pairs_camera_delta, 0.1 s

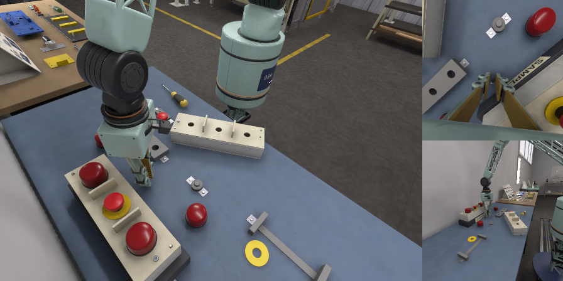R -192 106 610, -7 67 74, -7 73 -68, 17. Base. Camera 569, 8 -67 -74

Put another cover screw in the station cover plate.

position x=+0 y=+1 z=+1
